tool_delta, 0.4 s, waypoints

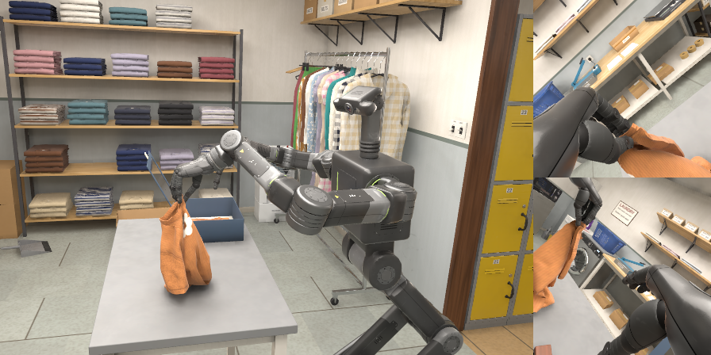R -201 432 1555, -34 82 -46, -49 -57 -66, 96, tips 15 -12 123, 21 106 124, 4 106 125, -13 107 122, -28 104 102. L -233 396 1231, -28 96 -1, 96 28 9, 0, tips 14 -36 124, 22 -51 126, 4 -51 127, -12 -47 122, -27 -49 110. Base. Camera 713, 1 26 97, 100 -4 0

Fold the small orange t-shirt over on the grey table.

R500500500500500500500t500500500r500500500 L490503464506501505500t507455473i496526486m501515492r500499500l500500500 B500500500
